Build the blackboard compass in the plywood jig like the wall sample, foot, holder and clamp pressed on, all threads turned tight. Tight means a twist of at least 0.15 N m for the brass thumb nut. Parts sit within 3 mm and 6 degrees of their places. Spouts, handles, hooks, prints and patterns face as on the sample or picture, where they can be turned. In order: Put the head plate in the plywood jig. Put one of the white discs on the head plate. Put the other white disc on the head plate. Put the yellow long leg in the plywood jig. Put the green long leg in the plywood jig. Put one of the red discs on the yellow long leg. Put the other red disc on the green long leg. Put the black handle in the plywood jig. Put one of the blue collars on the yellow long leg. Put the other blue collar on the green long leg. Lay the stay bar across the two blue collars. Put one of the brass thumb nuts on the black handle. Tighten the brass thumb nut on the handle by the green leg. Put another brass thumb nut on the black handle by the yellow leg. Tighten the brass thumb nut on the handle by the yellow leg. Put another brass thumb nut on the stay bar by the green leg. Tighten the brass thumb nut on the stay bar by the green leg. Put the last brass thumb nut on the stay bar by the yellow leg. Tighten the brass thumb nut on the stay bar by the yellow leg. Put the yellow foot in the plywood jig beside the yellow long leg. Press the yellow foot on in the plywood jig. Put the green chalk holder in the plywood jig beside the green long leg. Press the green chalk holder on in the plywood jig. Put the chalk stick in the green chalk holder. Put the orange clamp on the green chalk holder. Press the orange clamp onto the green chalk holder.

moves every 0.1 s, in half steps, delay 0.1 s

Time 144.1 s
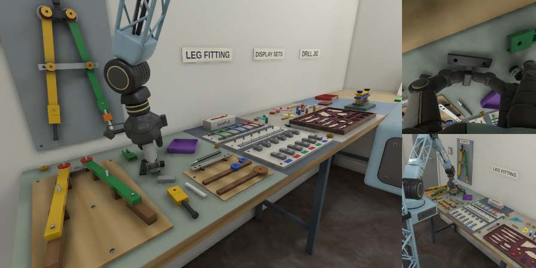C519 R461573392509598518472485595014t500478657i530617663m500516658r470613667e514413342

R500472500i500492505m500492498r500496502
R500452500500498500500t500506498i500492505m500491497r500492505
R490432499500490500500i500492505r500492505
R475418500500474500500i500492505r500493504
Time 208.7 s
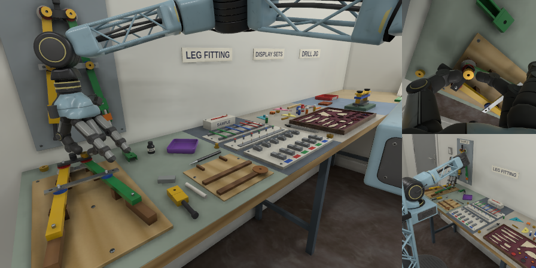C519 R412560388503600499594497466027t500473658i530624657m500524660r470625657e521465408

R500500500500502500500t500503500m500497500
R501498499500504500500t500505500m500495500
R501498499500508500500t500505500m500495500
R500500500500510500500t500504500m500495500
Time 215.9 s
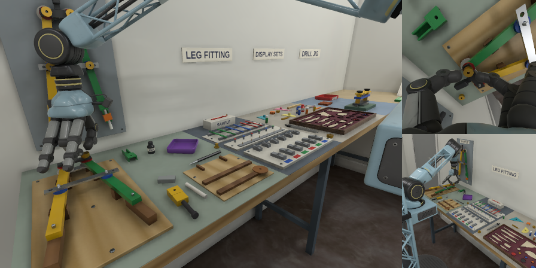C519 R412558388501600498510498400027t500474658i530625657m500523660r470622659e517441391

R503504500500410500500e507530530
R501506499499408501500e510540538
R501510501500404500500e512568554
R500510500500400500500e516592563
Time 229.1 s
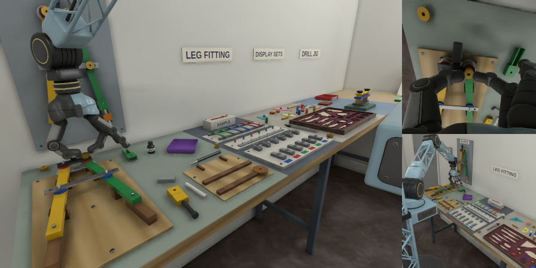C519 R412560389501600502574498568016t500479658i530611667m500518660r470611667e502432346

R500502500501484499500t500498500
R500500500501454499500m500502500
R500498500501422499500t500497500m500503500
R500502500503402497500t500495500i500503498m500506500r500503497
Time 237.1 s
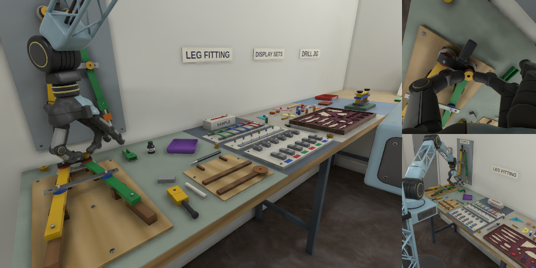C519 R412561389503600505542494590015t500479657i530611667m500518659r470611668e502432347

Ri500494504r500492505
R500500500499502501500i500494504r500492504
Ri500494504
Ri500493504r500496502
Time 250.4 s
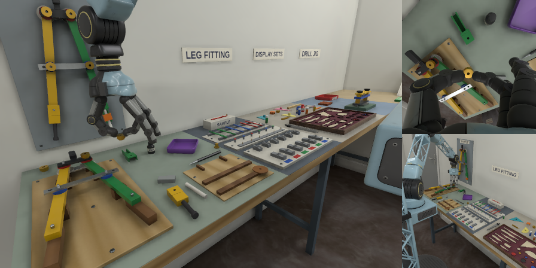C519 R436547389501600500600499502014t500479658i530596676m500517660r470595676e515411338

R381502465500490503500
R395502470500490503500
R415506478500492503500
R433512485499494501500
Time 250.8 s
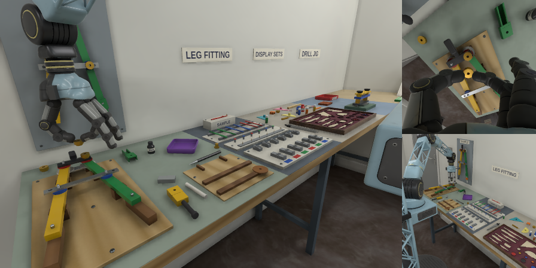C519 R411547382501600500600499510014t500479658i530596676m500517660r470595676e504426337

R459518496
R479518502500498503500
hold
R500502500
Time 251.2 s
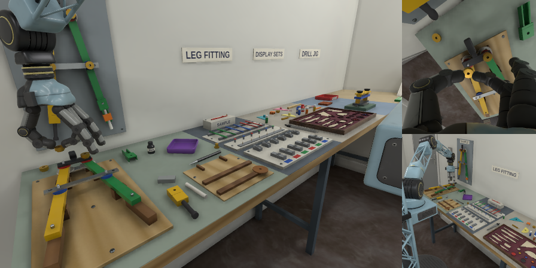C519 R401550380501600500599499513014t500479658i530596676m500517660r470595677e498436338

hold
hold
hold
R500506500
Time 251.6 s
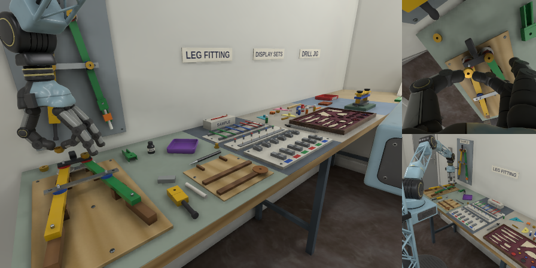C519 R401551380500600500599500513014t500479658i530596676m500517660r470595677e498436338

R500514500500500497500
R500524500
R501526501499500499500
R503524500499500499500
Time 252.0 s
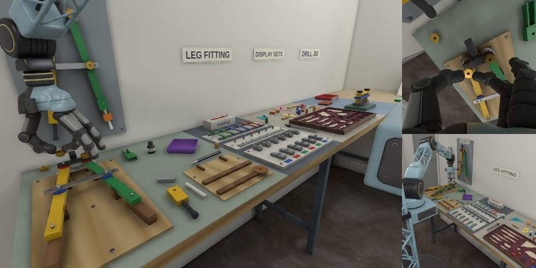C519 R401555380501600500599499513014t500479658i530596676m500517660r470595677e497439338

R503518500
R500514500
R500510500
hold
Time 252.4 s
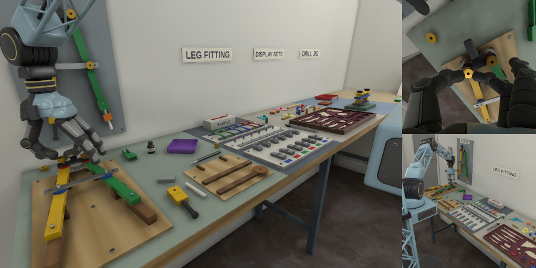C519 R401558380502600499599498513014t500479658i530596676m500517660r470595677e496440339

hold
R500502500500498500500t500504498i500499500m500493497
R500502500500496500500t500501499m500498499
R501500501500492500500t500499500i500501500m500501500
R501500501500482500500i500501500
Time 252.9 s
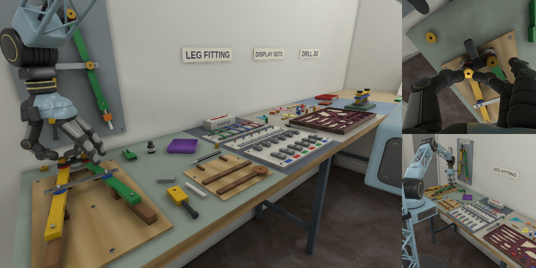C519 R401558380502600499599498514015t500479658i530594676m500517660r470595677e496441339

R500496500500452500500t500498500
R500492500500424500500m500502500
R500490500500408500500t500497500i500505497m500504500r500505497
R501492499500404500500t500496500i500514492m500506500r500514492
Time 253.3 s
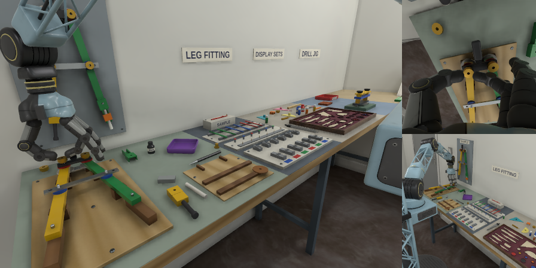C519 R401558380502600500590498544017t500477658i530596676m500518660r470595677e497440341

R506494494500404500500i500517490r500517490
R512496481500402500500i500516490r500516490e519472524
R521498473501400501500i500513491r500514491
R524500470500400500500i500511492r500511492
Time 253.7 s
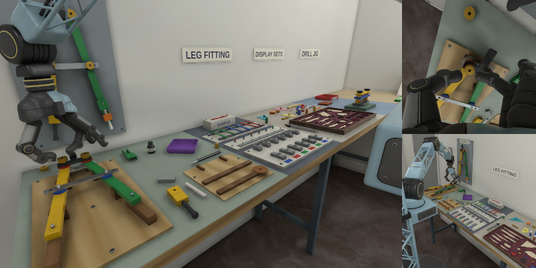C519 R402557379502600502541498591026t500474658i530613666m500524660r470612667e500436346

R521500473500400500500i500508494r500508494
R512500481500400500500
R507498493500400500500r500502498
R501498499500402500500i500501499
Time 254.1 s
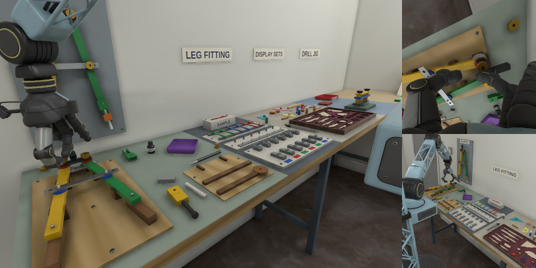C519 R406557373500600503462497592027t500473658i530624658m500524660r470623658e505430352

R500500500499404499500r500502498
R500500500499404499500r500504496
R493500510499406501500i500502498r500504496
R485500521499408501500
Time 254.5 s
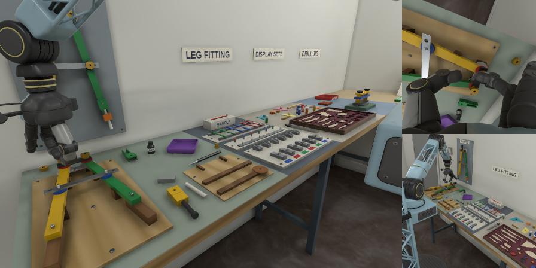C519 R406557373499600502416498554027t500473658i530623659m500524660r470622660e506430358

R481500529500410500500r500504496
R479500527500410500500r500503497
R482500524500412500500
R488500519500410500500
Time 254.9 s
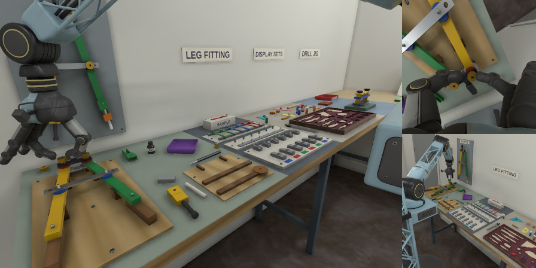C519 R402557377498600500400498491027t500473658i530623659m500524660r470622660e506436367

R494502509500410500500
R499500501499408501500
R500500500499408501500r500503497e509520537
R499500501500408500500
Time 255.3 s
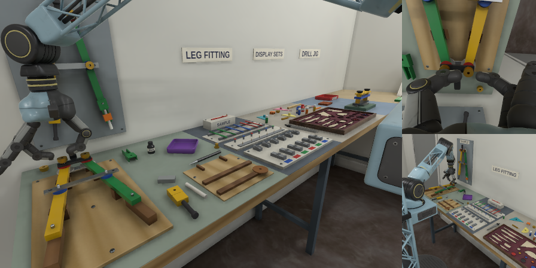C519 R401557380499600499426498432027t500473658i530623659m500524660r470621660e507441374

R501500501500410500500
R501500499500408500500r500503497
R501498501501408501500
R500500500500408500500r500503497
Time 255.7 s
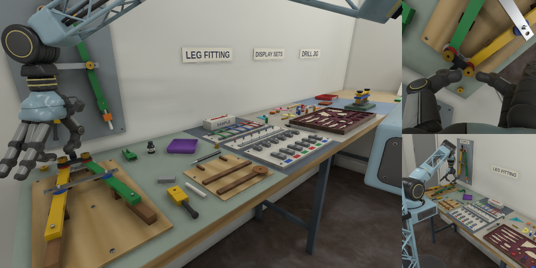C519 R401557380500600498483498401027t500473658i530623659m500524660r470620661e508445380

R500502500500410500500r500503497
R501504501500408500500r500503497
R501506499500408500500r500503497e506538534
R501508499500408500500r500503497e509562554
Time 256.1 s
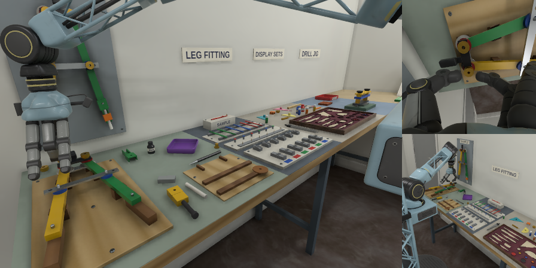C519 R401557380502600498555498416027t500473658i530623659m500524660r470617663e509451386

R500510503500404500500e512580562
R500508503500408500500r500505496e511584555
R500506500500440500500r500506495e506558534
hold
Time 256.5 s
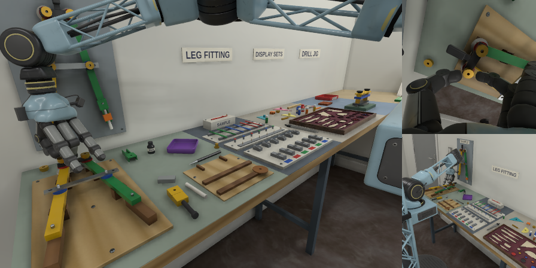C519 R401559380503600499592497461027t500473658i530623659m500524660r470616665e511463395

Rr500505496
Rr500505496
R500500500r500505496
Rr500503497
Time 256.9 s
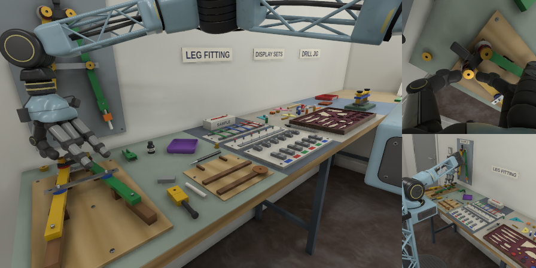C519 R401559380503600500595497470027t500473658i530623659m500524660r470622660e511466396

R500498500
hold
Rt500502500i500502498m500498500
R500500500500502500500t500505500m500494500
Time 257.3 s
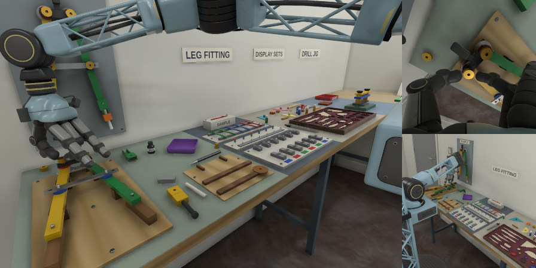C519 R401559380503600500595497470027t500473658i530623659m500524660r470624657e511466396

R499500499500504500500t500505500
R499498499500506500500t500504500m500494500
R500498500500510500500t500503500m500499500
R500500500499518501500t500498500m500498499
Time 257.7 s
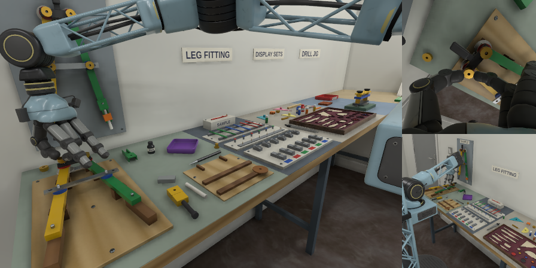C519 R400559380503600500594497466018t500478658i530622660m500519661r470624657e511466396

R500500500499528501500t500501498i500502498m500494496r500498502
R501500499500552500500i500499500m500494497r500494505e495464479
R500500500500576500500t500502499i500498501m500494498r500493506e490446465
R499498499500590500500i500499501r500494505
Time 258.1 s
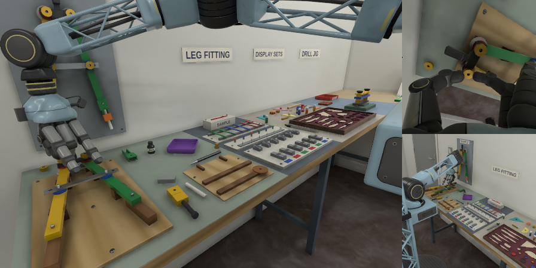C519 R401559380502600499576498435015t500478657i530617663m500517659r470620661e510459392

R499500501499592499500t500502499r500495504
R499502501499592499500t500503499i500502498m500494498r500496503
R500502500500592500500t500504498i500499500m500493497r500496503
R501502501500592500500i500498501m500492497r500496503
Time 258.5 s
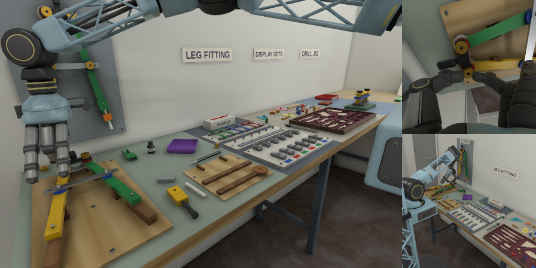C519 R400559380501600497528497404015t500478657i530617663m500517660r470615665e510455390

R501502501500592500500t500505498i500494505m500491496r500496503e500482489
R501502501499592499500t500506498i500492505r500496502
R501502501499592499500i500493505m500490495r500497502
R501502499500590500500t500506497m500489495r500496502
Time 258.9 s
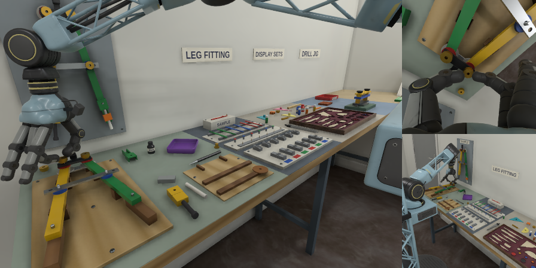C519 R400559380499600497463497407015t500479657i530610668m500517660r470609669e510451387

R501502499500590500500t500507497i500495503m500488494r500494503
R501502499500592500500e497480480
R501502499499592499500t500508496i500495503m500486493r500493504
R501502499500592500500i500495503r500493504
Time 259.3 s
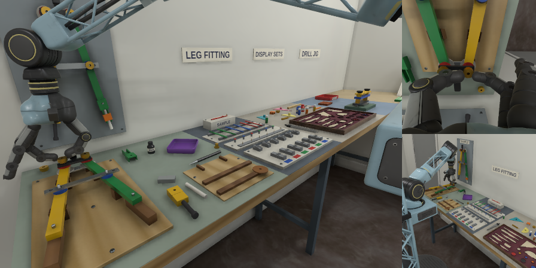C519 R400559380498600499410497456015t500479658i530604672m500516660r470603672e509445381

R501502499500592500500
R501502499500590500500i500496502r500495502
R500502497500590500500
R500502497500592500500
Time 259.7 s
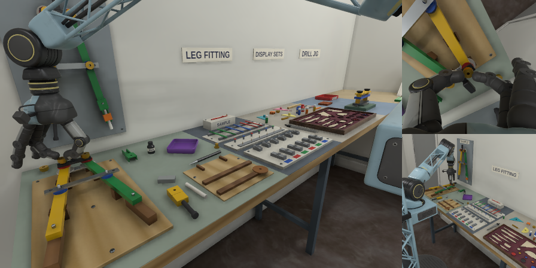C519 R400559380497600500401497511015t500479658i530600674m500516660r470596676e508442377

R500502497500594500500t500509496i500497501e491490472
R500502497500596500500
R500502497500596500500
R499504496500596500500i500498501
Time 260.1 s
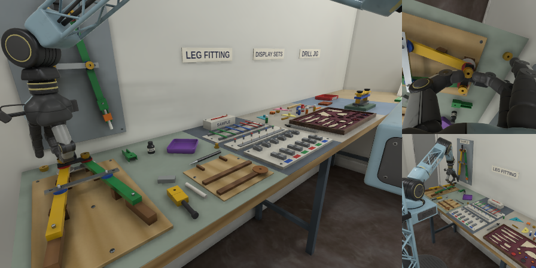C519 R401559381498600502430497571015t500479658i530597676m500516660r470595676e506440370

R497504497500594500500
R497504497500594500500
R497504497500594500500
R497504497500596500500
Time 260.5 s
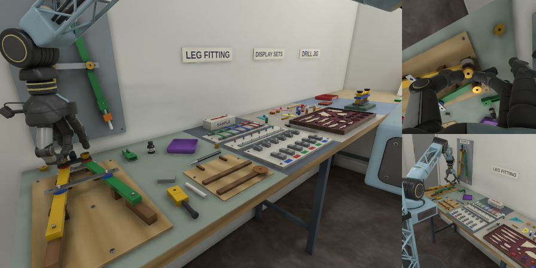C519 R401559380500600503499497600015t500479658i530595676m500517660r470595676e503438361

R497504497500596500500e487506473
R496504499500596500500
R496504499500594500500
R496504499500596500500
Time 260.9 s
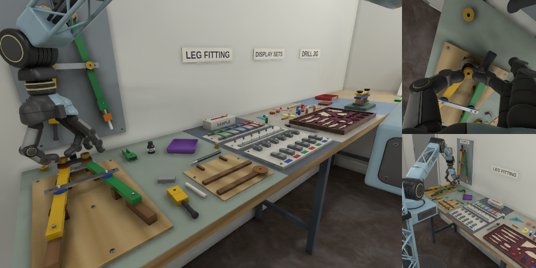C519 R401559380501600502563498578015t500479658i530595676m500517660r470595676e501438355

R497504500500598500500
R497504500500594500500
R497504500500562500500
R497504500500526500500
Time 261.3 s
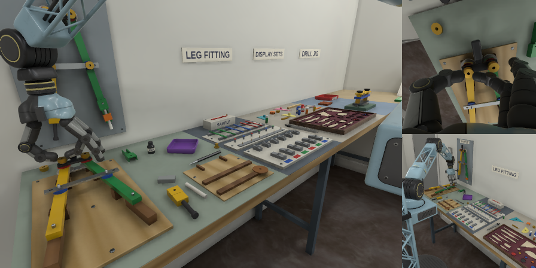C519 R401559380502600501595498531015t500479658i530595676m500517660r470595676e499439351

hold
hold
R499504501500496500500t500506497m500488494
R499504501499494499500t500502499m500495498
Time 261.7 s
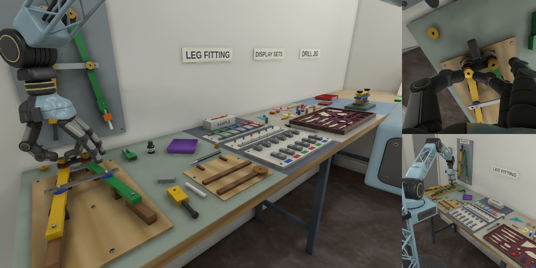C519 R401559380502600501597498525015t500479658i530595676m500517660r470595676e499439350

R499502501499490499500t500499500m500500501
R499502501500480500500m500501500
R499498501501450501500t500498500m500501500
R500496500500420500500m500501500
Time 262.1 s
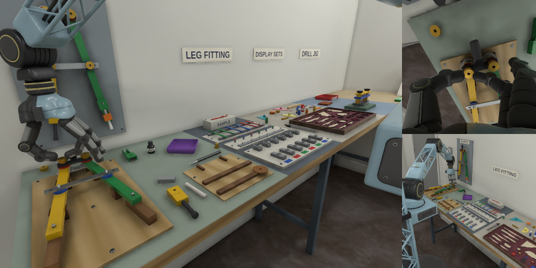C519 R401559380502600501594498535016t500479658i530595676m500518660r470595676e499439350

R503492497500404500500t500497500m500503500e512492531
R507492490500400500500t500495500i500508496m500506500r500508496e517484531
R513492484500400500500t500496500i500517491r500519490e519478527
R521496473500398500500t500498500i500522486m500503500r500520488e523470519
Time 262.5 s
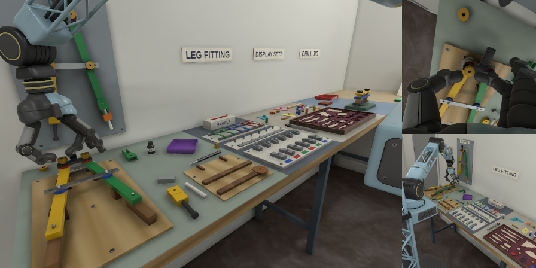C519 R402557378501600502543497590026t500474658i530603673m500523660r470604672e502436357

R526500464500396500500i500518487r500517488e524468521
R522500471500398500500i500512490r500512491e523478528
R511498486500400500500i500508494r500508494
R504502499500402500500r500504496
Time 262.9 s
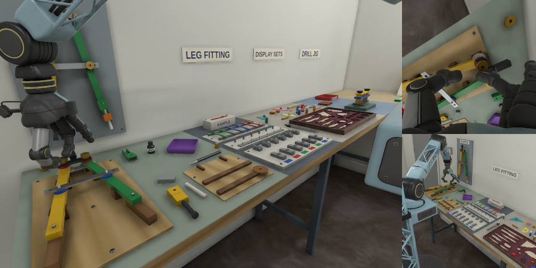C519 R406557373499600503480497598027t500474658i530621660m500524660r470622659e506432360

R501500499500404500500i500502498
R500498500500404500500r500502498
R496500504499406499500
R492500511499410499500
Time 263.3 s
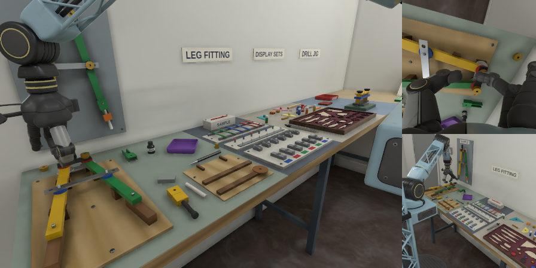C519 R405557373498600502417497555027t500474658i530624657m500524660r470622660e509433369

R489500517500412500500e505530547
R485500521499414501500e503534545
R481502526499416501500e499540541
R479500527500416500500e498540534
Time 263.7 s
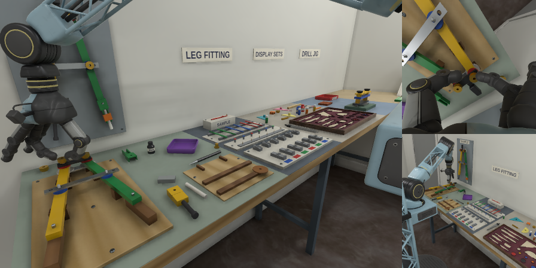C519 R402557377497600500400497496027t500474658i530624657m500524660r470623659e509440378

R488500519500414500500
R493500510500412500500
R497500503501412501500
R499500501501410501500
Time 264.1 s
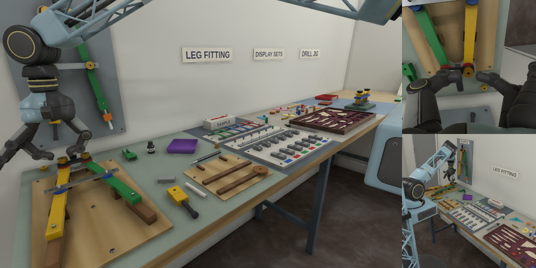C519 R400557380498600499417498445027t500474658i530624657m500524660r470623659e509445382

R501500499500410500500
R501500501500410500500e505526524
R500500500500412500500
R500500500500412500500
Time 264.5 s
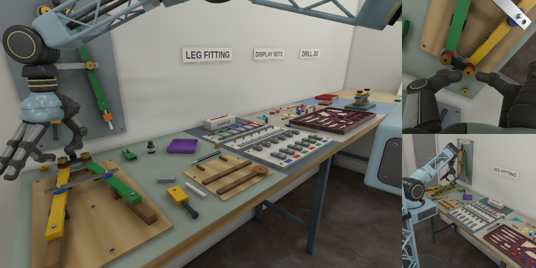C519 R400557380499600498474497403027t500474658i530624657m500524660r470623659e510451388

R500498500500410500500
R500500500500410500500
R500502500500412500500
R501504499501412501500e499524516
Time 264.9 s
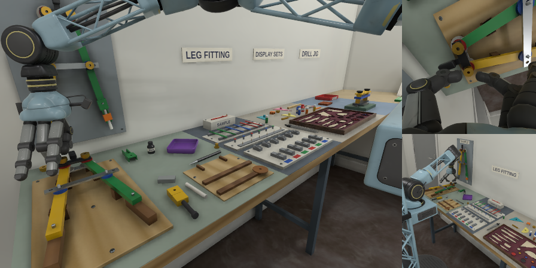C519 R400557380501600497530497405027t500474658i530624657m500524660r470623659e510454389

R501506499500410500500
R501508501500410500500
R500510500500410500500e503548525
R500508500500416500500e510568538
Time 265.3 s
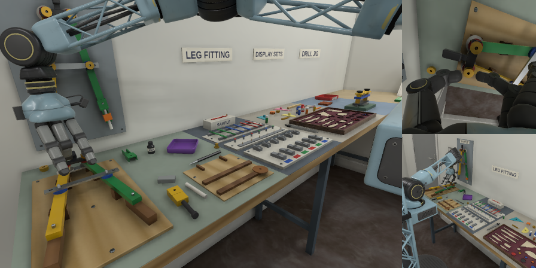C519 R400559379503600499586497449027t500474658i530624657m500524660r470623659e510461393

R500506503500448500500e507556530
R501502501501480501500
R500498497
hold
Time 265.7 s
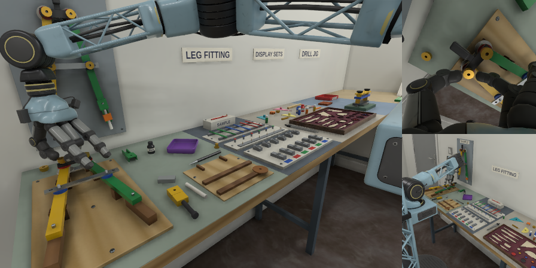C519 R401560380502600500596498471027t500474658i530624657m500524660r470623659e511468397

hold
hold
R500500500500502500500t500503500m500496499r500502498
R500500500500504500500t500505500m500494499
R500500500500508500500m500495500
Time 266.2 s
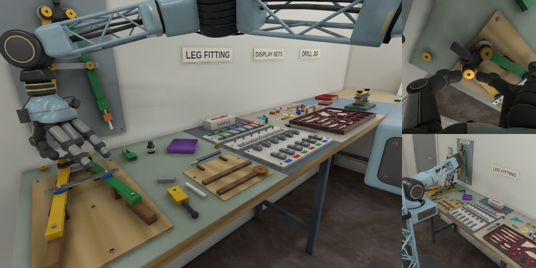C519 R400559380502600500595498470026t500474658i530624657m500523660r470623659e511468397

R500500500500510500500t500504500m500495500
R500500500500518500500t500503500m500501500
R500500500499528499500t500499499i500500501m500497498r500502498
R501500499499552499500t500500498i500497503m500495497r500500499e496468482
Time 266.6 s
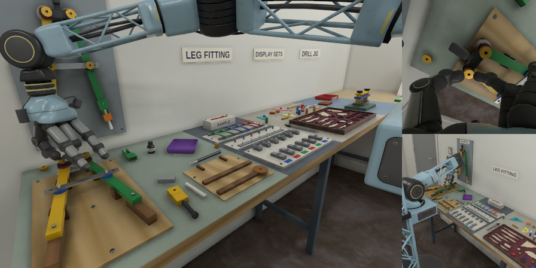C519 R400559380502600500593498462018t500479658i530624657m500519660r470622659e511468397

R501500499500574500500t500501499i500494505m500494498r500499501e498446473
R500498500501588501500i500493506r500499501
R500500503500590500500i500493505
R500502503499588499500t500503499i500495504
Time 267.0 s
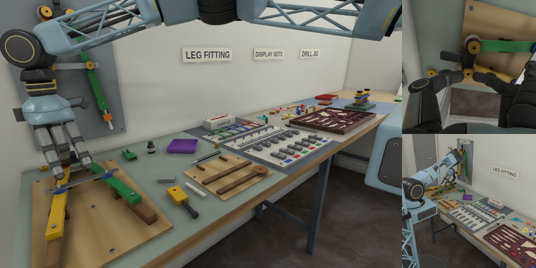C519 R400559380502600499565498424016t500478657i530619661m500517659r470619662e510460393

R501502501499588499500i500496503r500499501
R501502501500590500500
R501502501500590500500
R501502499500588500500e501482490
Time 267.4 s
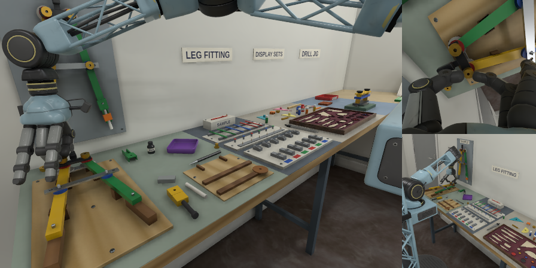C519 R400559380500600498507498400016t500478657i530614665m500517659r470619662e510456390

R501502499500588500500
R501502499500588500500
R501502499500588500500
R501502499497588500500
